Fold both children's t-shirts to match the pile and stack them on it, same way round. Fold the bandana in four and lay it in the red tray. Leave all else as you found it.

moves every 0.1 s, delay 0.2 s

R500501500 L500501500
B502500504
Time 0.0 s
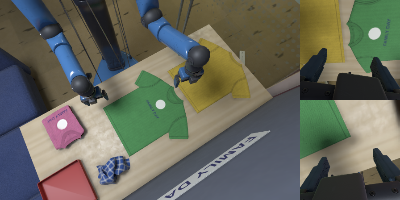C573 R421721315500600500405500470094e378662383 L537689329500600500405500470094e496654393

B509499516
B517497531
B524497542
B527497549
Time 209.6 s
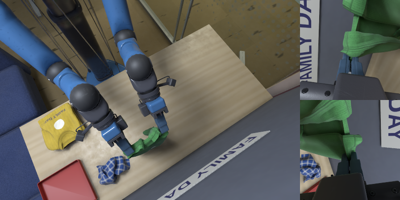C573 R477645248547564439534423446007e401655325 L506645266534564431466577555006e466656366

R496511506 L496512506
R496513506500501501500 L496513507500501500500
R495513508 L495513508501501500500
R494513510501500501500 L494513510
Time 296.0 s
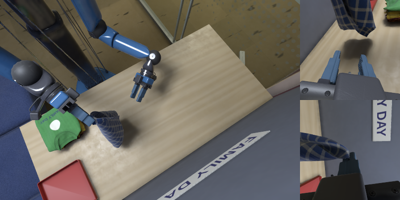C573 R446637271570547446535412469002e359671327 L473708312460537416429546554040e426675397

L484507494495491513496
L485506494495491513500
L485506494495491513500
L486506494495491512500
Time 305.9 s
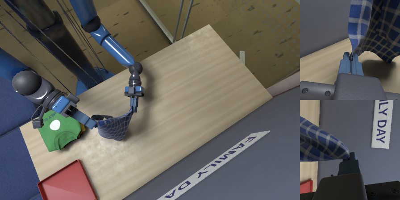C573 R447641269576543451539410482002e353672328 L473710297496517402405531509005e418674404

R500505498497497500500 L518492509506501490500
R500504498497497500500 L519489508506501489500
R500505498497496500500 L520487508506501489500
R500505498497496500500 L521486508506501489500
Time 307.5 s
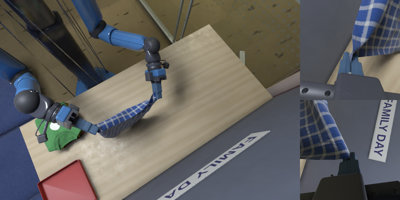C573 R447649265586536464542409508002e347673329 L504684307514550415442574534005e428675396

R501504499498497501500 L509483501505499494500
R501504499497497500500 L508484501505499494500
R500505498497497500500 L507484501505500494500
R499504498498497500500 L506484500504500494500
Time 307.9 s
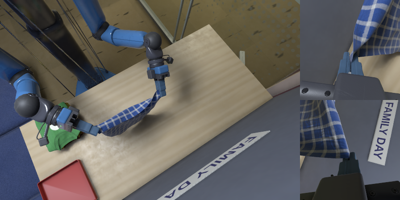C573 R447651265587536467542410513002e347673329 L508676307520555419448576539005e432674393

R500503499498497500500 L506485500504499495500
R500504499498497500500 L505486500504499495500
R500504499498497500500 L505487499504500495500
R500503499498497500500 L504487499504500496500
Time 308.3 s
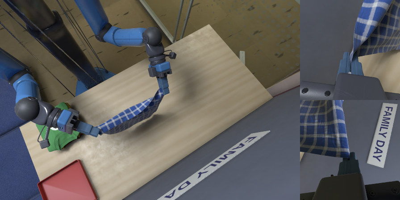C573 R447652264589535470541411518002e346673329 L511669308525559423455577544005e436674390

R500503499 L504488500503500496500
R500503499499498500500 L503489500503499496500
R500503500499498501500 L502490499503499496500
R500502500498498501500 L501491499502500497500
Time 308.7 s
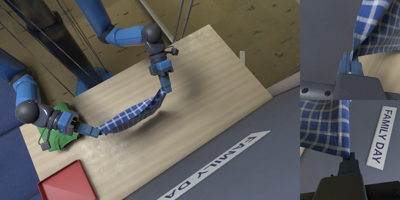C573 R447653263590534472540411522002e346673329 L513663307529561426460578548005e440673388

R500502500 L501495500
L501499500
hold
hold
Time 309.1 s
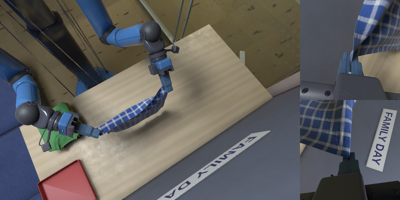C573 R448654263590534474541412524002e346673328 L513660307532562428462578550005e442673386

hold
hold
hold
hold
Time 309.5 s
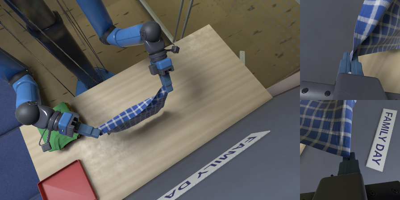C573 R448654263590534474541412524002e346673328 L513660307532561428462578550005e443673386

hold
hold
R500505500 L500504500501500500500
R500510500 L500507500502500500500
R500513500 L500508501502500500500
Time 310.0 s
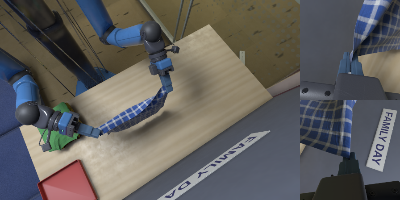C573 R448654263590534474541412524002e346673328 L513660307532561428462578550005e442673386

R500513500501500500500 L500509501502500500500
R500514501501500501500 L500510501502499500500
R499515501 L500511501502499500500
R499516501 L500512501502500500500
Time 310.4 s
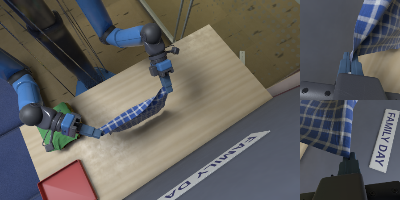C573 R448659263590535474541412524002e345674330 L513663307532564430462577552005e442673386

R500516500500500501500 L500512500502500500500
R500516500 L500512500503500501500
R499517501500500501500 L500513501503499501500
R499516502500500501500 L499513502503499500500
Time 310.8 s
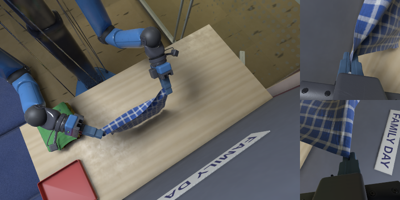C573 R448665263590536474542412523002e343674332 L513668307532566432462575554005e440673387

R498515503501499502500 L498514503503500500500
R496514506 L497514506504500501500
R495514509500500502500 L495514510504500502500
R493514511500500502500 L492515512504500502500
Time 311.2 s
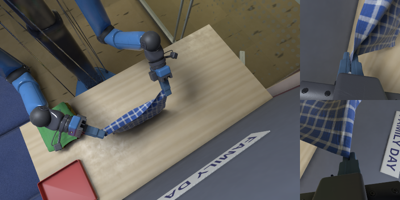C573 R447672264589538475544413523002e341674333 L513673308532569435461572557005e439673387

R492514513501500502500 L491515514504500501500
R491514513501500502500 L491515515504500501500
R492514513501500502500 L491515514504499502500
R492515512501500502500 L492515513505500502500
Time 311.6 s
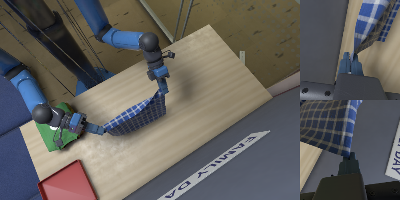C573 R444678269588541475546414522002e337675337 L510680313530574440459567562005e435674390

R492515512501501503500 L492515513505500502500
R493515512502501503500 L492516513505500503500
R493515512502501502500 L492516513505500503500
R492515512502500502500 L492516513506500502500
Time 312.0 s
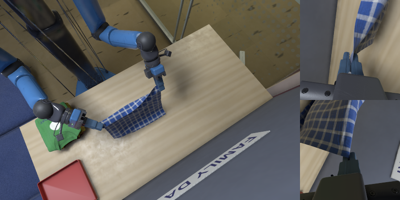C573 R441684274586544475549415520002e332674342 L507686319529579445457562566005e431674393

R492514513502500503500 L492515513506500502500
R492514513 L491515513505501503500
R492514512501501502500 L491515514505501503500
R492514512502501502500 L492515514505500502500
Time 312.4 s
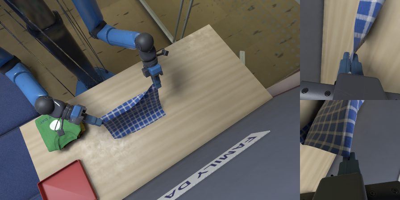C573 R437691280584548476552417517002e328674345 L503693325526584452455554571005e428675396

R492513512502500503500 L493514513505500502500
R493513512502500503500 L492514513505500502500
R493513511 L492513512505500502500
R493513511501501502500 L492513512505500502500
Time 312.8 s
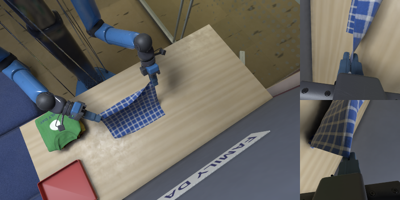C573 R434696285583551477555418515002e323673349 L499699331522588458454547575005e425674398

R493512511501501502500 L493513512504500502500
R493511511502500502500 L493512512504500502500
R493511510502500502500 L493511511504500502500
R494510509 L493510510504500502500
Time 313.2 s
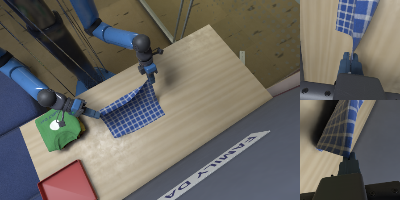C573 R431702290581554477558419512002e319672351 L496704336519591464453541578005e421674400

R494510509501501501500 L494510510503500501500
R495509509501501502500 L495509509503500501500
R495508508501500502500 L495508508503500501500
R495507507 L495508507503500501500
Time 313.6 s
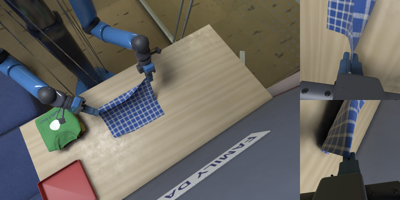C573 R428706294579556477559420510002e316671353 L493709341517594469452535580005e419674402

R496506505501500501500 L496507506502500501500
R498504503 L498504504501500501500
hold
hold
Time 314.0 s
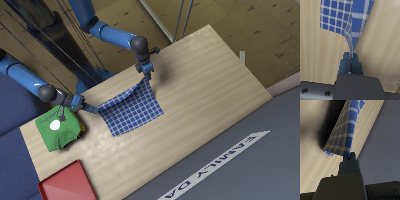C573 R426709297578558478561421509002e313670353 L491712344516595473451531581005e417674403

hold
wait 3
R501502499 L501502498
R501504498500501500500 L502503497501501501500
R502505497 L503504496502501501500
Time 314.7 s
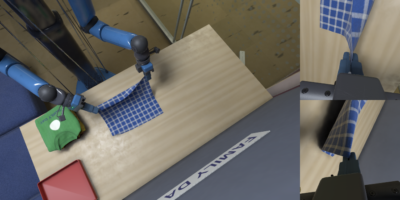C573 R426709297578559478561422509002e313670353 L491712344515595473451531582005e417674403

R503505496 L503505495
R503505495501501501500 L503505494501500501500
R502505494 L504505494502500501500
R503506494 L504506494
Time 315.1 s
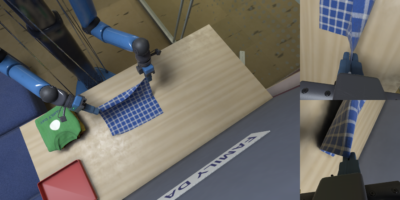C573 R427711296578559478561421508002e314671353 L492713343514596475451529583005e419674402

R503507494501501501500 L504506493502501501500
R504507493 L505506492502501501500
R504507492501501501500 L506507491502501501500
R505507491502502501500 L506507490502500501500
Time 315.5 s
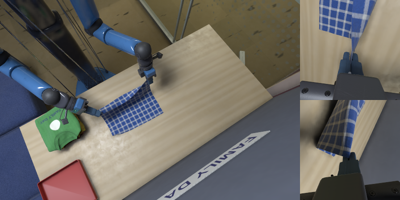C573 R428713294577560477562422506002e317672351 L494716340513597477451526584005e423674399

R505508491502502501500 L506507490503500502500
R505508490502502501500 L507508489503501502500
R506508489502502501500 L507508489503501501500
R507508488502502502500 L507508488503500501500
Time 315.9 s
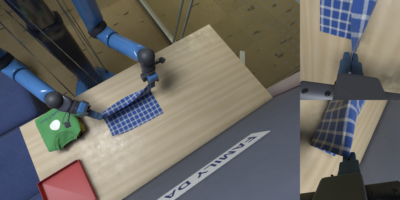C573 R430716290576561477563423503002e321673349 L497718335510598481451522585005e428675395

R507508487502503502500 L507508487503500502500
R507508487503503502500 L508508487503500502500
R507509487503502501500 L508509487503500502500
R506510487502502501500 L508509487503501502500
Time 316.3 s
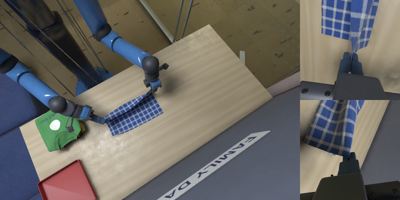C573 R433719285574563477565424499002e326674346 L499721331508599485452517586005e435674390

R507510487502503502500 L507509487503501501500
R507510487502503502500 L507510488503500501500
R506511488502502501500 L507511489503500502500
R506512488502503501500 L507511489503500502500
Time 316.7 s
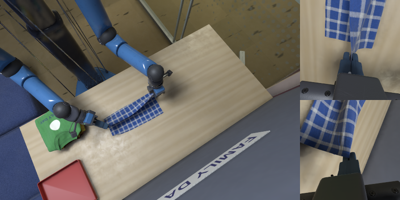C573 R437723279571566476566426493002e332674342 L503726324505599490452511587005e441672383

R506514489503503502500 L506512488503500501500
R506514489503503502500 L506513489503500501500
R505514489502503501500 L506514490503500502500
R505514490502503501500 L505514491503500502500
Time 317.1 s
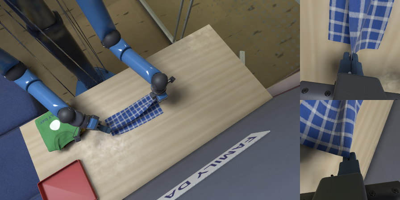C573 R439728273569568476568427488002e338675337 L506731319503600495452505587005e447670377

R505514491502502501500 L504513492503500501500
R504513492501502501500 L504512492502500501500
R503511494501502501500 L504511494502500501500
R502510495501502501500 L503509495502500501500
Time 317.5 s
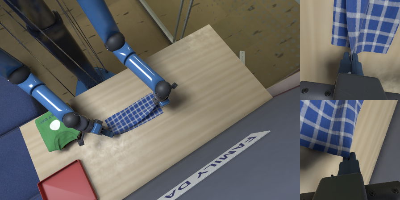C573 R442734269567570476568429483002e343674333 L509737315500600500452500588005e452667371

R502509495501501501500 L502508496502500501500
R501508496 L502508497502500501500
R501507497501501500500 L502507498502500501500
R501507497 L502506498501500501500
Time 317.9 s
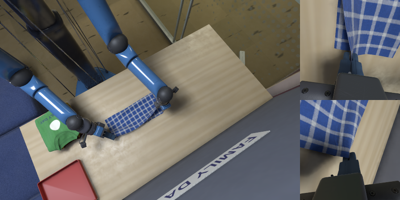C573 R443739266565571475569430480002e346674330 L510741312498600503452496587005e457664366

R501506498 L501505498501500501500
L500503499
R500501500
hold
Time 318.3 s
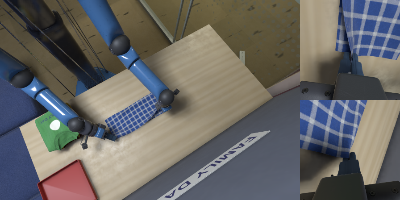C573 R444741265565572475568430479002e348673328 L511743311497600506452493587005e459662363

R500501500501500501500
hold
R500501500500500500500
hold
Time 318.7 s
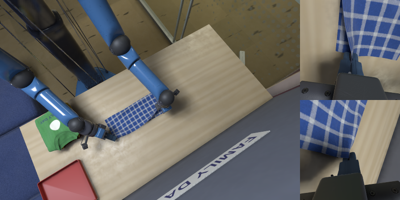C573 R444741265565572476569431478002e348673328 L511743311497600506452493587005e460662363

hold
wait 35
R499500501
R497496505 L500501501
R495493509499499499500
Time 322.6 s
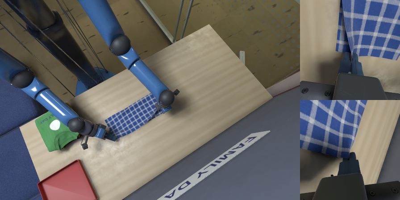C573 R444742265565572476569431478002e348673328 L511743311497600506452493587005e459662363

R494490512
R494489514499499499500 L499500501
R493490514499499499500
R493491513499499499500 L499500501
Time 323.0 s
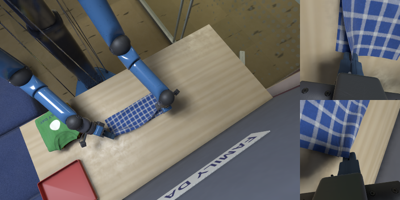C573 R442738268566571475568430480002e344674332 L511743311497600506452493587005e459662363

R494491512499498499500
R495492512499498498500 L500501501
R496494510499499498500 L500501501
R497495508499499498500
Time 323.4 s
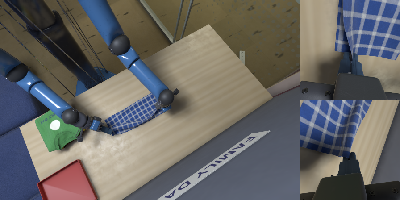C573 R439734274567570476568429482002e339674337 L510743312497600506452493587005e459662363

R497497506499498499500 L499500501
R498499503499498499500
R500503499500500499500 L500501500
R502506495501502500500
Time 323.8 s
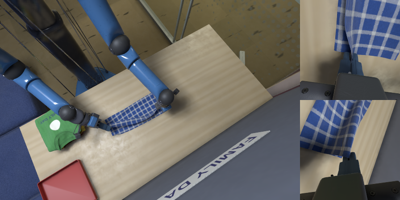C573 R437731278570568476566427485002e335675340 L510743312497600506452493587005e459662364

R504509492502502500500 L501502500
R505512490502502500500 L501503500
R504513490502503500500 L501503499
R503512491 L500503499
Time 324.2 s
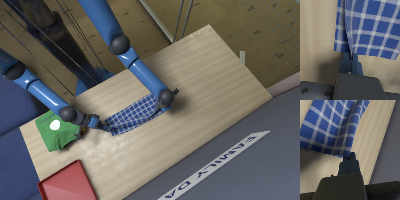C573 R438733276570567476566426484002e336675338 L510743312497600506452493587005e459662364

R502511493 L500503499
R501510495500501501500 L500503499
R501509496 L501503499
R501509497
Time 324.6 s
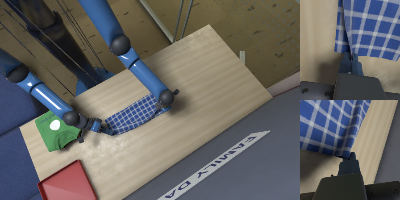C573 R440738272569568475565427481002e340674335 L511745312497600506452493587005e459662363

R501507497 L500502499
R501506497 L500503499
hold
hold
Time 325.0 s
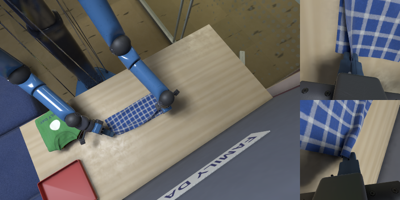C573 R440742270569568475565427480002e342674333 L511745311497600506452493587005e460661362

hold
hold
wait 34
R499496502500499500500 L499496502
R498490504 L498490505499500499500
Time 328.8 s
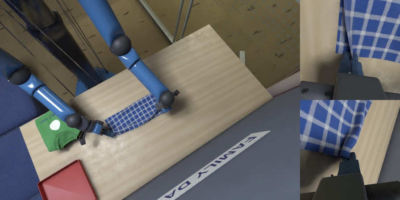C573 R440743270568568475565427480002e343674333 L511746311497600506452493587005e460661362

R497487506499498500500 L496487507497500498500
R497485507498498499500 L494485509497500498500
R497483509498498499500 L494483510497500498500
R496482510498497500500 L494483510497500498500
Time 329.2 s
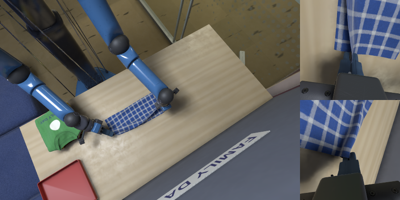C573 R440740271569568476566427481002e341674335 L510743312498600505452495587005e457664366

R495482510498497500500 L494483511496500498500
R495483511499497500500 L493483512496500498500
R494484513499497500500 L492483513496500498500
R493483513498497500500 L491484514496500498500
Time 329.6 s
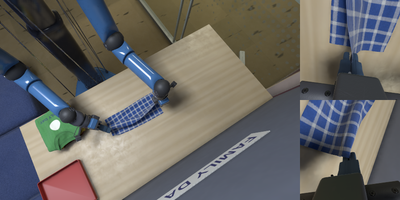C573 R438731275570567476566426487002e336675339 L507734317502600498452502588005e450669374

R492485514497497500500 L491485515496500498500
R492486515498497500500 L491485515495499498500
R492486516498496499500 L491486515495499498500
R491487516498496499500 L491487516496499498500
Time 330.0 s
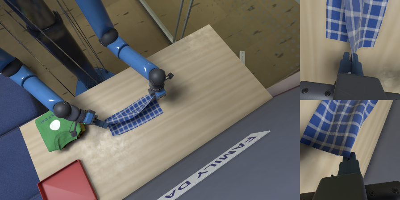C573 R435723281571567477567426492002e330674343 L504726323505600492452510587005e442672382

R491489516498497500500 L490489516496499498500
R491490517498497500500 L490490516496499498500
R491491517499497499500 L491491516496499498500
R491493516499497499500 L491492515496499498500
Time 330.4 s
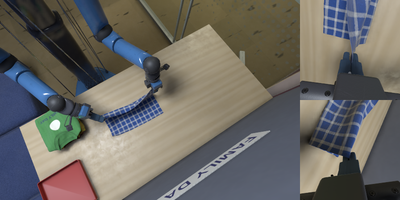C573 R431717288573566479567426498002e324673347 L500720330508598485451517585005e434674390

R492494515498497500500 L492493513497499498500
R492495514498497500500 L493494512497500498500
R493496512 L493496511497500499500
R494498509500498500500 L494498510498499499500
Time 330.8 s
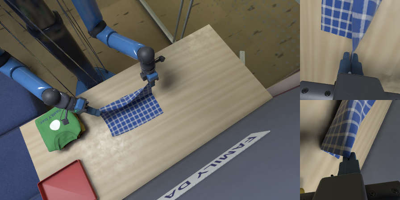C573 R427713296574565481566425502002e317672351 L496716337512597479450524583005e426675397

R496502505500499500500 L497501505
R499506502 L499504501
R501509500 L500505500501501500500
R501510499 L501506500
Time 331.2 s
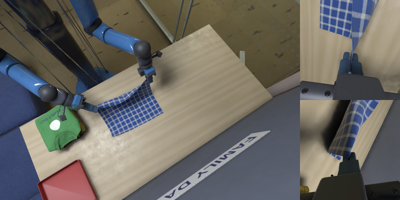C573 R424712300574564482566425505002e313671353 L493714341514596476450527582005e422674400

R500510499501501500500 L501506499501501501500
R500510500 L501506499
R500510500501501501500 L500506499
R500510500 L501506498501500500500
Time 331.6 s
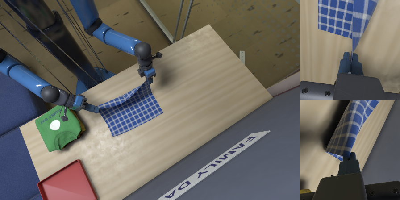C573 R425716300574565482566425503002e314671353 L494717341513597477451526583005e422674400

R500509499 L501507498
R500509498501501500500 L501507497502501501500
R501508497 L502507496502501501500
R503507496501502500500 L504507495502500501500
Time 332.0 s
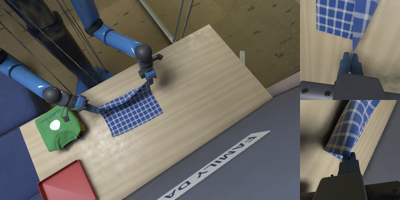C573 R425720299574565482567425502002e314671352 L494719340512597479451525584005e423674399

R504507493501502500500 L505507493502500501500
R505506490501502500500 L505506491503500502500
R507505488501502501500 L507506489503500502500
R508505486501502501500 L508506487503501501500
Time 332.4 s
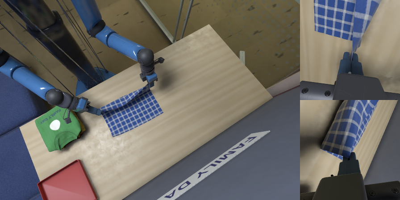C573 R426723297573566481567425499002e317672351 L495722338510598482452521585005e426675397

R509505484500502500500 L509506485503501501500
R509505484500502500500 L509507485503500502500
R509505484501503500500 L509507485502500502500
R509505483 L509507485502500501500
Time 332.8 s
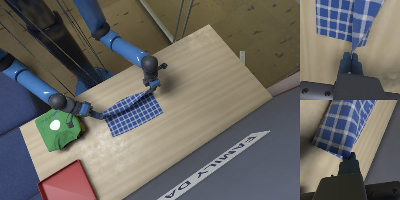C573 R429725291572566480567426496002e322673348 L499724332508599486452516586005e433674391

R508506484501502500500 L509507485503500501500
R508507485501503501500 L508508486503501501500
R508508486501503501500 L508508487503501502500
R507508487501502500500 L507509488503500502500
